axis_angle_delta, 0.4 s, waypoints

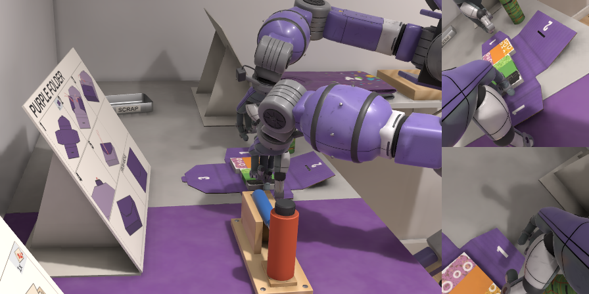R 551 -124 33, -7 25 -97, 27 -93 -26, 28, tips 16 16 107, 16 75 108, 6 44 75, -10 40 66. L 563 124 19, 0 7 -100, -1 100 7, 48, tips 15 -4 124, 15 -90 125, 6 -44 74, -9 -40 66. Base. Camera 828 1100 481, -15 -93 -35, -99 15 3

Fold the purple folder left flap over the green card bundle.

right position: 0.0 -0.5 -2.1; rotation: -0.97 -0.24 0.00 7.0; gripper: 3.0; thumb: 0.0 0.0 0.0; index: 0.0 0.3 0.0; middle: 0.0 0.0 0.0; ring: 0.0 0.0 0.1
left position: 0.0 0.0 -0.5; rotation: 0.97 0.23 -0.03 0.9; gripper: 5.0; thumb: 0.0 0.0 0.1; index: 0.0 -0.4 0.0; middle: 0.0 0.0 -0.1
base: 0.0 0.0 0.0
